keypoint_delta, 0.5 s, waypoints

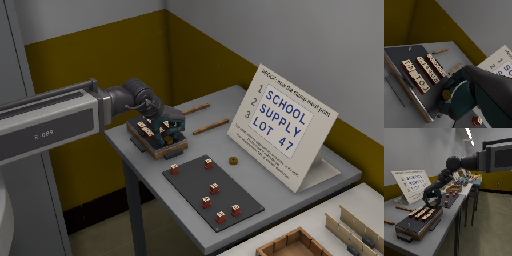R -106 910 1299, 0 100 -1, 67 1 75, 32, tips 15 24 122, 24 71 123, 6 71 123, -9 31 78, -18 32 70. Base. Camera 963, -2 56 83, 100 4 0

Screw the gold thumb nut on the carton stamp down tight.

R501498497557501489443500515t500500500r500500500l500500500 B500500500
